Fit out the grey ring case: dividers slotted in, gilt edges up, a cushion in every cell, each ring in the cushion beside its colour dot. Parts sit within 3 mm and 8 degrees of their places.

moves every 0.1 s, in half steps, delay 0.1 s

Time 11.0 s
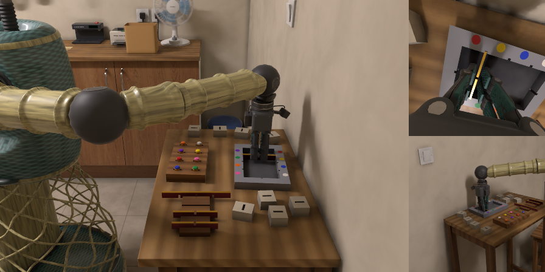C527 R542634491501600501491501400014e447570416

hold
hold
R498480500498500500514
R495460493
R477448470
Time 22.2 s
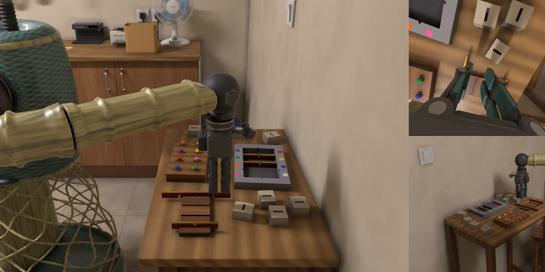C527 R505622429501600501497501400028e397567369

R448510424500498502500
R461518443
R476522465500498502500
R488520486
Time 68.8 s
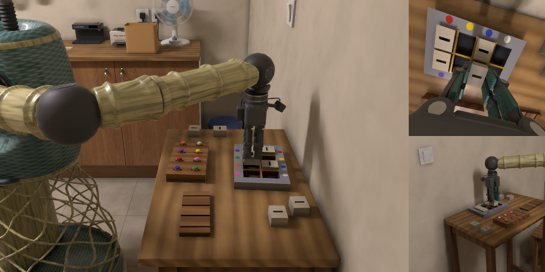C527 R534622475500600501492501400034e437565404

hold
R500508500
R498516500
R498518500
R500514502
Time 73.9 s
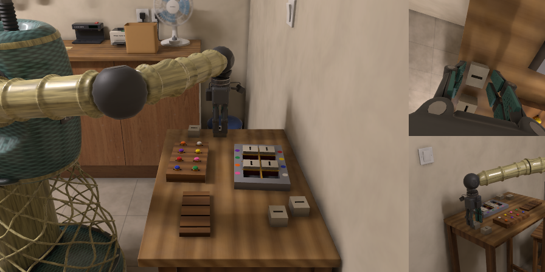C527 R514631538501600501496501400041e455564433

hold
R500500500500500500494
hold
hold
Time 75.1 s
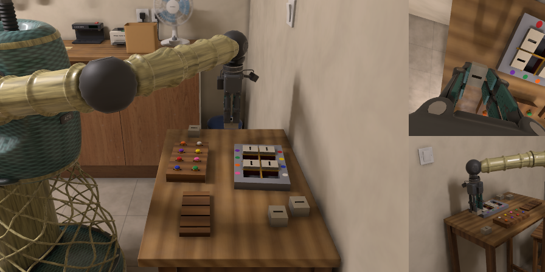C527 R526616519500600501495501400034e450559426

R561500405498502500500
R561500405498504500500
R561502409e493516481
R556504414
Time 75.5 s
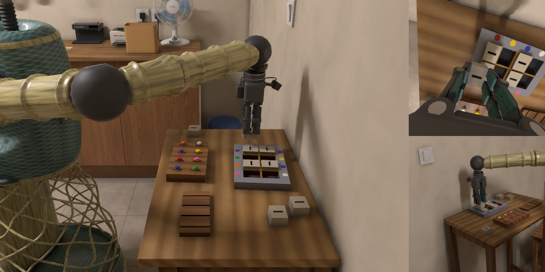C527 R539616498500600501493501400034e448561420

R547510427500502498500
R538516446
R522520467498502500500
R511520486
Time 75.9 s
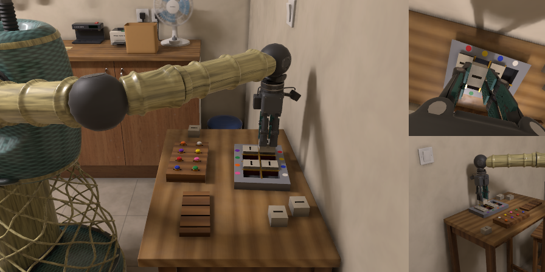C527 R548619485500600501492501400034e448565419

R503514496
hold
hold
hold
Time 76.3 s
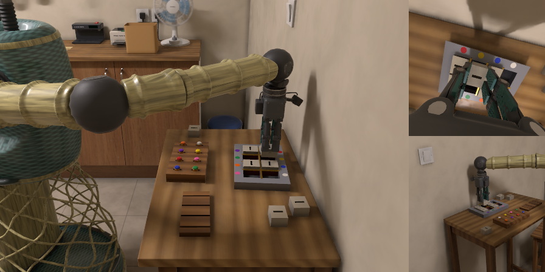C527 R548621485500600501491501400034e448565419

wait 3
R500512502
R500522502
R500522502
R500516500
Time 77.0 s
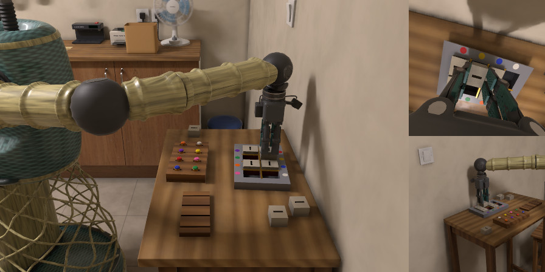C527 R548625485500600500492500400034e448567419

R500514500
R500514500
R500512502
R500508502
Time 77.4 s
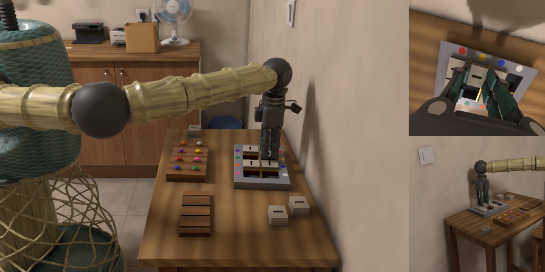C527 R548628485500600501492501400034e448568418

R500504500
hold
hold
hold
R500500502500500500515
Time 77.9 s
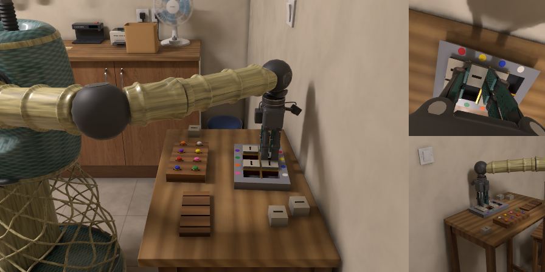C527 R548629485500600501491501400034e448569418

hold
hold
hold
hold
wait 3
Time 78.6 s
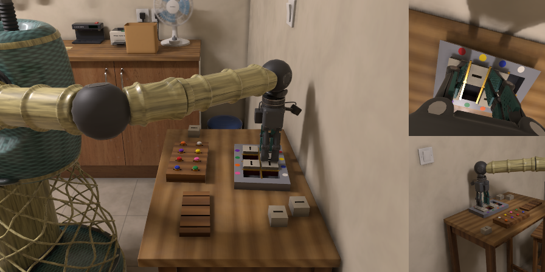C527 R548629485500600501492501400049e448569418

hold
hold
R493482505500502500506
R483466515500504500500
R461466536500516498500
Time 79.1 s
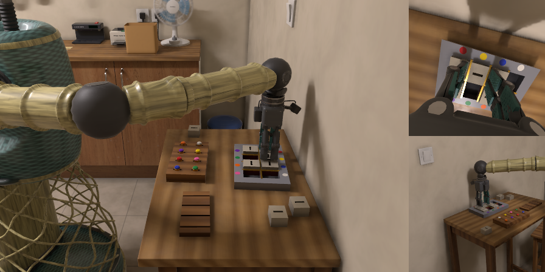C527 R546625486500600501490501401049e448567418

R439480556500530500500
R428490567500544500500
R427496570500558500500
R427498570500566500500e496482501
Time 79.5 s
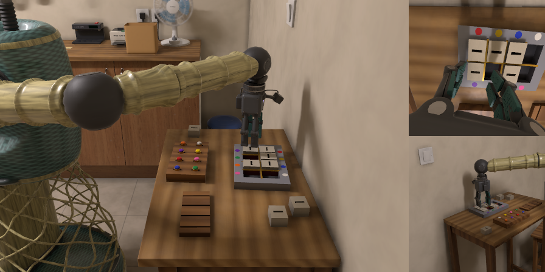C527 R532622500501600500459501409055e445561416

R425500570502568502500
R425500570502568502500
R425500570502570502500
R425500572502570500500
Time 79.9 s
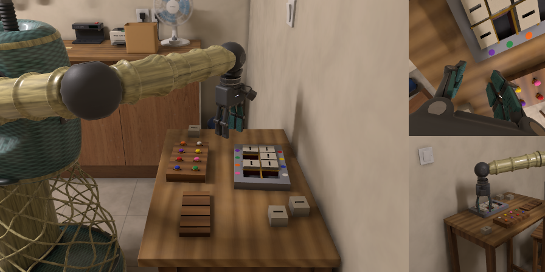C527 R516622515501600500419501441055e445556418

R427500570500570500500
R427500570500568502500
R427502569502564502500
R432508561502554500500
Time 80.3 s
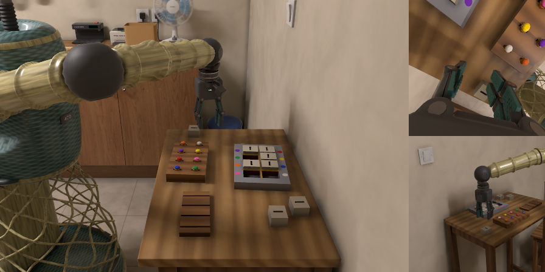C527 R500623530501600500401501488055e446548425

R444514551502542500500
R463520536502524500500
R483522517500512502500
R495514505
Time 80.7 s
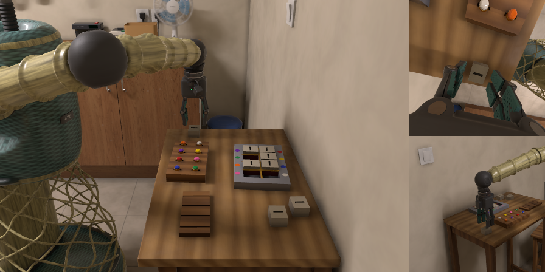C527 R491627538501600500401501510055e447546429

R498504502502500500500
hold
hold
hold
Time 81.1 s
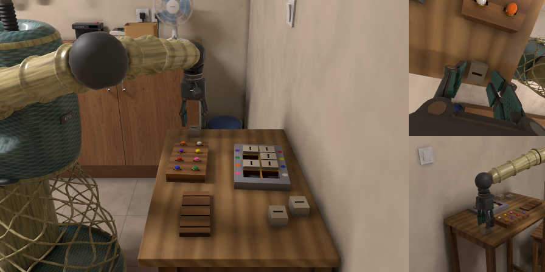C527 R491627538501600501401501510055e447546429

hold
hold
R500510502e504512501
R499520504500498500500
R500520502
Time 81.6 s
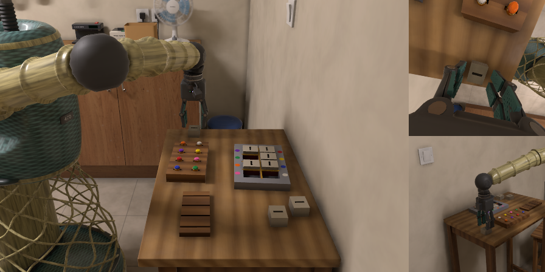C527 R491629539501600501400500510055e448548429

R498512500
R498506500
R500504500
hold
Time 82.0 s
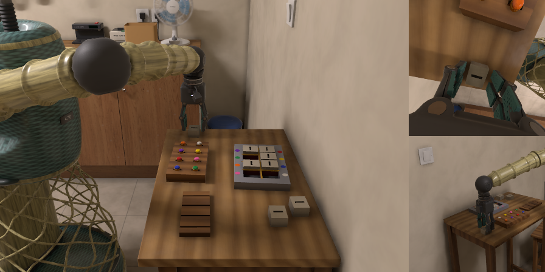C527 R491631539501600501400501509055e448549429

R500500502500500500477
hold
hold
hold
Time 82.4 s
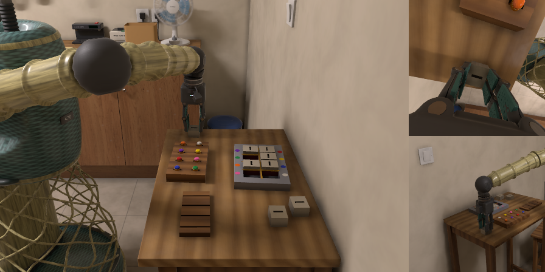C527 R491631539501600501400501509035e448549429

R500500500500500500496
hold
hold
hold
R500478500
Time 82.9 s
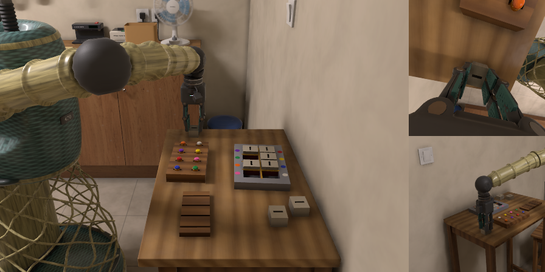C527 R491631539501600501400500509034e448549429

R503452496498498500500
R513438482498492500500
R528440466500484500500
R546456447500466502500
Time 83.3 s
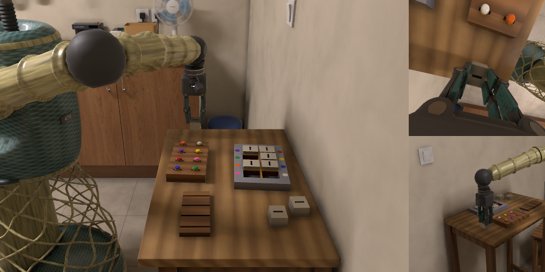C527 R494620535501600501400501503034e445544427

R556476433500450502500
R561492427500438500500
R562498425500432498500
R561500427498428500500
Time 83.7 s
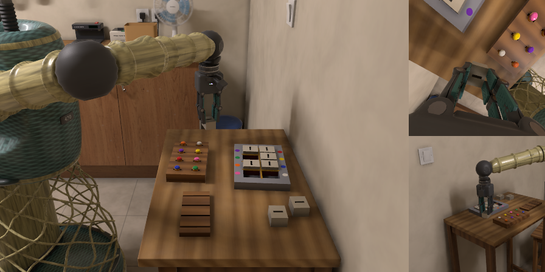C527 R507616519500600501409501460034e443550418

R561502427498426500500
R561502429498426500500e496536475
R561500427500428498500
R561502427500428498500
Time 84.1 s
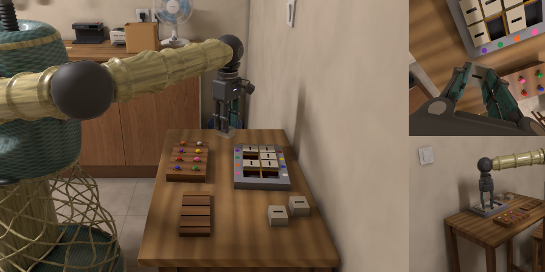C527 R520616503500600501444501417034e442558412

R561504427498430500500
R556510433498440500500
R548514443498454498500
R533520463498472498500
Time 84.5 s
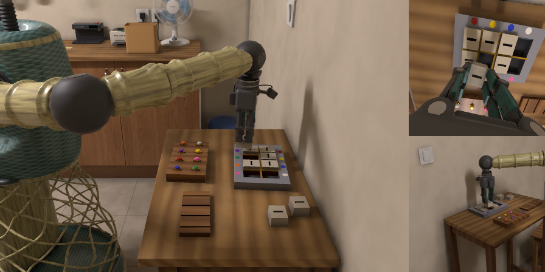C527 R532618488500600501485501401034e442563410

R517522483498486498500
R505516497
R500504500500498500500
hold
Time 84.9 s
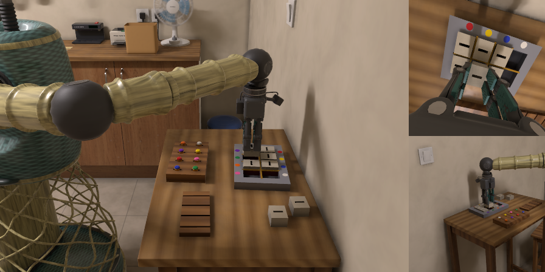C527 R535621486501600500492501400034e442565410

R500500502
hold
hold
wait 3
R500510502
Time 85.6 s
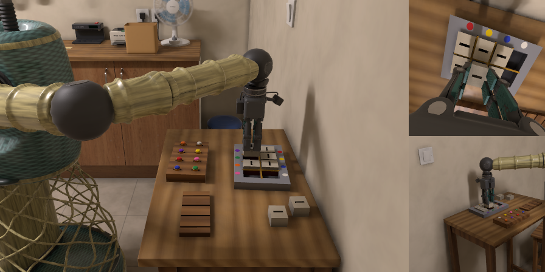C527 R535621486501600501492501400034e442565410

R498522500
R498522500
R500516500
R500514502
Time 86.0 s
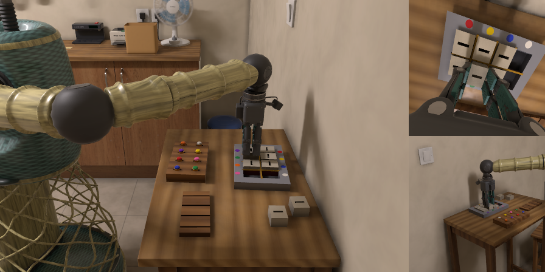C527 R535626486501600501492501400034e442567409

R500514502
R500512500
R500506500
R500502500
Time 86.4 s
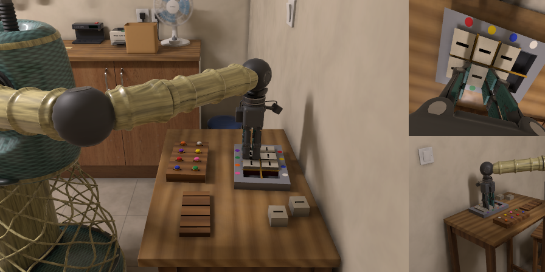C527 R535628486500600501492501400034e442568409

hold
hold
R500500500500500500514
hold
hold
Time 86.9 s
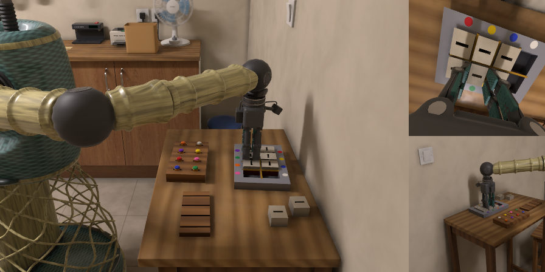C527 R535629486501600501492501400049e442568409

hold
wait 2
R501482492500500500514
R504468476
R509470439
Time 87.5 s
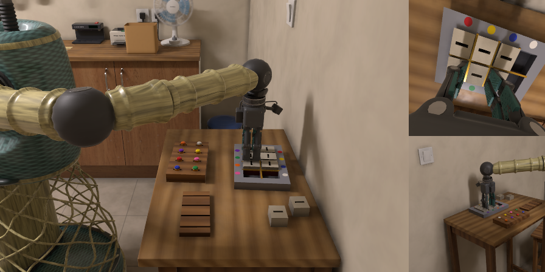C527 R535626485501600501492501400061e441566408

R513482403e469502458
R515492381500498500500e467510454
R515498377
R517500377500496500500
